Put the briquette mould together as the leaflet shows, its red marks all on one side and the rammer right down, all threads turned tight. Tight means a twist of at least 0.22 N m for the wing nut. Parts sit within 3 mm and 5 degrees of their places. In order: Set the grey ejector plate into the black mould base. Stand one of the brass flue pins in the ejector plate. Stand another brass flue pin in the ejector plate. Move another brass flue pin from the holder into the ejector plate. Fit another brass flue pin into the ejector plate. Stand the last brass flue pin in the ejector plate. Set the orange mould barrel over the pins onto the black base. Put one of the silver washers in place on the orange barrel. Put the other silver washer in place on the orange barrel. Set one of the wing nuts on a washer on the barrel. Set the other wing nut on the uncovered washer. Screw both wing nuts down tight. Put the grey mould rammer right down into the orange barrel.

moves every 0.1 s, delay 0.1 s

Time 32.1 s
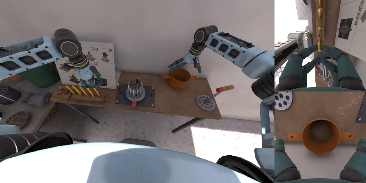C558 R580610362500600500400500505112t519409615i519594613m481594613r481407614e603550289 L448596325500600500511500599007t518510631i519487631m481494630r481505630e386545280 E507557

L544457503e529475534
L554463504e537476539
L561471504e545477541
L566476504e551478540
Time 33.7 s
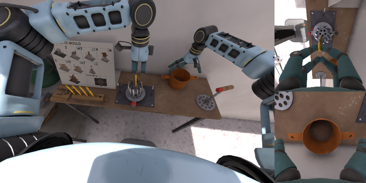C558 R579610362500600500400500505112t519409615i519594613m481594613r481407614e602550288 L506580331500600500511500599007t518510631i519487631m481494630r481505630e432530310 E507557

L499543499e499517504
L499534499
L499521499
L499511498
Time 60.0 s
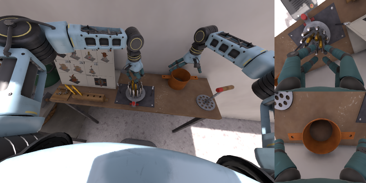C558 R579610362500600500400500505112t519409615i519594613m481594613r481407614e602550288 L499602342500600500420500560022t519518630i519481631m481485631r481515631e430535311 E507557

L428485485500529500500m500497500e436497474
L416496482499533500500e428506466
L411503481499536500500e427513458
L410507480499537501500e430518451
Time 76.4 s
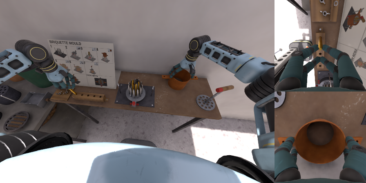C558 R579620362500600500400500503112t519428627i519571628m481572628r481429628e602554289 L406608330500600500511500599006t518511631i519490631m481495630r481506630e378552258 E507557

Rt500503502i500496502r500505503
Rt500499500i500501500m500499501r500501500
Rt500512504i500480506m500481506r500521506
Rt500526506i500457506m500459506r500543506
Rt500538505i500440502m500442502r500560502
Rt500536505r500559501
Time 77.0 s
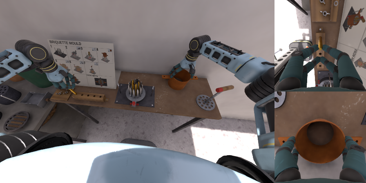C558 R579619362500600500400500503112t519432629i519568630m481568630r481432630e602554289 L406608330501600500511500599006t518511631i519490631m481495630r481506630e378552258 E507557

Ri500442501r500559501
Rm500444501
hold
R501495498 L501490499
R501485498 L501475499
R501474498 L503459499
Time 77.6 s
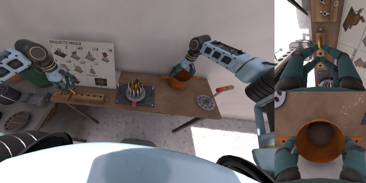C558 R579619362500600500400500503112t520433629i519567630m481567630r481433630e602554289 L406607330501600500511500599006t518511631i519490631m481495630r481506630e378552258 E507557

R500463498 L507447498
R499458498 L515444498500501501500
R499454497 L525447499500502500500
R500455498e497481501 L536454501500503500500
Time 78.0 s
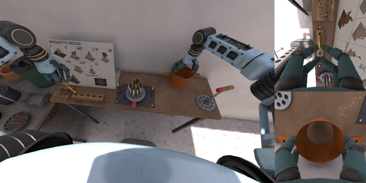C558 R579610361500600500400500503112t520433629i519567630m481567630r481433630e603551288 L408592330500600500512500599006t518511631i519490631m481495630r481506630e378550259 E507557

R500456499e497482501 L547462503500503500500e512475531
R500459499e495484502 L556468503500504500500
R500461498e495484501 L561470503500504500500
R500468497 L563472502500504500500
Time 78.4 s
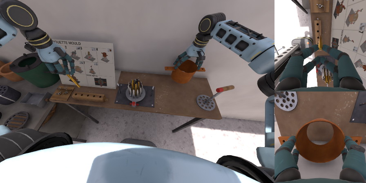C558 R579597361500600500400500503112t520433629i519567630m481567630r481433630e602546288 L423580331500600500516500599006t518511631i519490631m481495630r481506630e381544267 E507557

Rt498535505i501442501m501445501r501559501 L565473502500505500500
Ri501442501m501445501r501559501 L566476502500505499500
R500493498i501441501m501445501r501559501 L568479503500506499500e535469539
Ri501441501m501445502r501559501 L569485503500506499500e539471538
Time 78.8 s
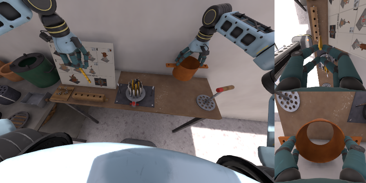C558 R579592361500600500400500503112t520433629i519567630m481567630r481433630e602542288 L443571333499600500521500598006t518511631i519490631m481495630r481506630e388534279 E507557

Rt498535505i501441501m501445502r501559501 L570489504500506499500e543473537
Ri502441501m502445502r502559501 L570494503500506499500e546479536
Ri502441501m502445502r502559501 L570497503500507499500i500520490e550481534
Ri502441501m502445502r502559501 L570500503500507499500e552485532
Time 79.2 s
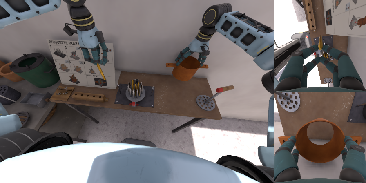C558 R579592361500600500400500503112t520433629i519567630m481567630r481433630e602542288 L465568335499600500527501596006t518511631i519490631m481495630r481506630e400525291 E507557

Ri502441501m502445502r502559501 L570501504501507499500e556488530
Ri502441501m502445502r502559501 L569501504501507498500e557492527
Ri502441501m502445502r502559501 L567501503501507499500e558495523
Ri502441501m502445502r502559501 L562501503501507499500e555497518
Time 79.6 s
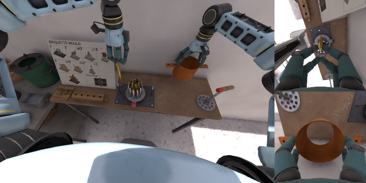C558 R579592361500600500400500503112t520433629i519567630m481567630r481433630e602542287 L489568337499600499535501594006t518511631i519490631m481495630r481506630e421520302 E507557

Ri502441501m502445502r502559501 L553501502501506499500e549499514
Ri502441501m502445502r502559501 L541503501501505499500
R498495498t497535505i502441501m502445502r502559501 L527506500
Ri502441501m502445502r502559501 L515514500
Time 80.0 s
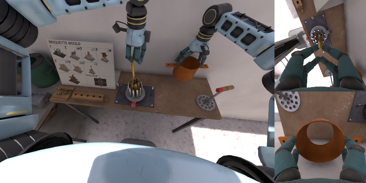C558 R578592361500600500400500503112t520433629i519567630m481567630r481433630e601542287 L503569338499600500540501591006t518511631i519490631m481495630r481506630e433519305 E507557

Ri502441501m502445502r502559501 L506524499
Ri502441501m502445502r502559501 L502534499
Rt498536505i502441501m502445502r502559501 L499542498500500499500e499516507
Ri502441501m502445502r502559501 L499546498e499517507
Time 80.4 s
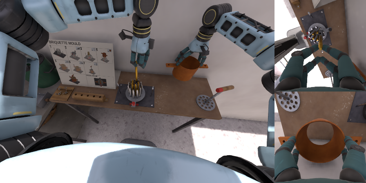C558 R578592361500600500400500503112t519433629i519567630m481567630r481433630e601542288 L507577338499600500541500591006t518511631i519490631m481495630r481506630e436522307 E507557

Ri502441501m502445502r502559501 L498548498e500518507
Ri503441501m503445502r503559501 L498544498e501518507
Ri503441501m503445502r503559501 L498536498
Ri503441501m503445502r503559501 L498524498
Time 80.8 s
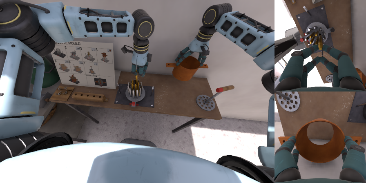C558 R578592361500600500400500503112t519433629i519567630m481567630r481433630e601542287 L507592338500600500541500591006t518511631i519490631m481495630r481506630e436527309 E507557

Ri503441501m503445502r503559501 L498514498
Ri503441501m503446502r503559501 L498506498
Ri503441501m503446502r503559501 L499502498
Ri503441501m503446502r503559501
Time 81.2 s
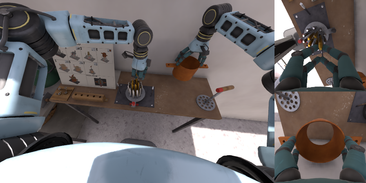C558 R578592361500600500400500503112t519433629i519567630m481567630r481433630e602542287 L507597338500600500541500591006t518511631i519490631m481495630r481506630e435530310 E507557

Ri503441501m503446502r503559501
Ri503441501m503446502r503559501
Ri503441501m503446502r503559501
Rt497536505i503441501m503446502r503559501
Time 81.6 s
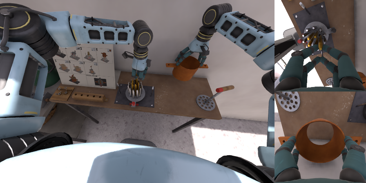C558 R578592361500600500400500503112t519433629i519567630m481567630r481433630e601542287 L507597338500600500541500591006t518511631i519490631m481495630r481506630e436530310 E507557

Ri503441501m503446502r503559501
Ri503441501m503446502r503559501
Ri503441501m503446502r503559501
Ri503441501m503446502r503559501
Ri503441501m503446502r503559501
Ri503441501m503446502r503559501
Ri503441501m503446502r503559501
Ri503441501m503446502r503559501 L497499497
Ri503441501m503446502r503559501 L496499497
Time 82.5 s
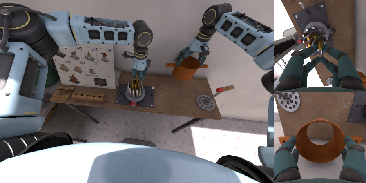C558 R578592361500600500400500503112t519433629i519567630m481567630r481433630e601542287 L507597338500600500541500591006t518511631i519490631m481495630r481506630e436530310 E507557

Ri503441501m503446502r503559501
Ri503441501m503446502r503559501
Ri503441501m503446502r503559501
Ri503441501m503446502r503559501
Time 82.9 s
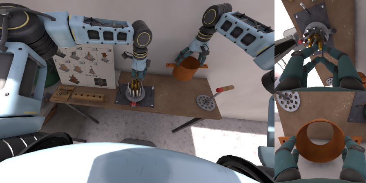C558 R578592361500600500400500503112t519433629i519567630m481567630r481433630e602542287 L506598338500600500541500591006t518511631i519490631m481495630r481506630e435530310 E507557

Ri503441501m503446502r503559501
Ri503441501m503446502r503559501
Ri503441501m504446502r503559501 L498501498
Ri503441501m504446502r503559501 L499505497
Ri504441501m504446502r504559501 L499508496
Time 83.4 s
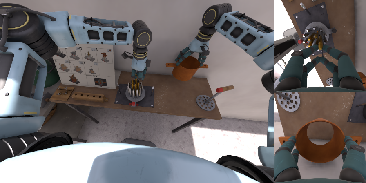C558 R578592361500600500400500503112t519433629i519567630m481567630r481433630e601542287 L506598338500600500541500591006t518511631i519490631m481495630r481506630e435530310 E507557

Ri504441501m504446502r504559501 L499510495
Ri504441501m504446502r504559501 L499509496
Ri504441501m504446502r504559501 L498508497
Ri504441501m504446502r504559501 L498506497
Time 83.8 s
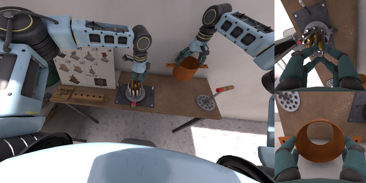C558 R578592361500600500400500503112t519433629i519567630m481567630r481433630e601542287 L506601337500600500541500591006t518511631i519490631m481495630r481506630e435531311 E507557

Ri504441501m504447502r504559501 L498506498
Ri504441501m504447502r504559501
Ri504441501m504447502r504559501 L499502498
Ri504441501m504447502r504559501
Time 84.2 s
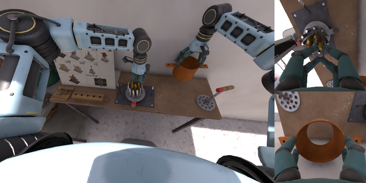C558 R578592361500600500400500503112t519433629i519567630m481567630r481433630e601542287 L506603337500600500541500591006t518511631i519490631m481495630r481506630e435533311 E507557

Ri504441501m504447502r504559501
Ri504441501m504447502r504559501
Ri504441501m504447502r504559501
Ri504441501m504447502r504559501 L498501498t500491497i500518492m500512494r500488494
Ri504441501m504447502r504559501 L498507498t500492498i500516493m500510495r500490495
Ri504441501m504447502r504559501 L498512498t500493497i500514493m500509495r500491495
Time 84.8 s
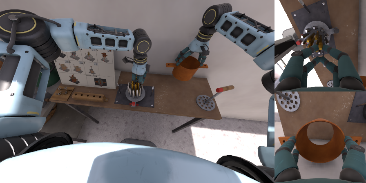C558 R578592361500600500400500503112t519433629i519567630m481567630r481433630e601542287 L506604337500600500541500591006t518512631i519490631m481495630r481506630e435533311 E507557

Ri504441501m504447502r504559501 L498512498t500493497i500513494m500508496r500492496e504505502
Ri504441501m504447502r504559501 L498510498t500496499i500508497m500505498r500495498e504502501
Ri504441501m504447502r504559501 Lt500499500i500501500m500501500r500499500e503502501
Ri504441501m504447502r504559501 Lt500502500i500498500m500498500r500502500
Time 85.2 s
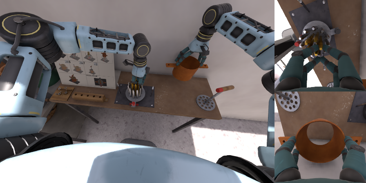C558 R578592361500600500400500503112t519433629i519567630m481567630r481433630e601542287 L506608337500600500541500591007t518513632i519490631m481494630r481506630e436534311 E507557

Ri504441501m504447502r504559501 Lt500503500i500496500m500496500r500504500
Ri504441501m504447502r504559501 L499495498t500506500i500494500m500492500r500508500
Ri504441501m504447502r504559501 L499483499t500505499i500495499m500492500
Ri504441501m504447502r504559501 L499472499t500501499r500506500
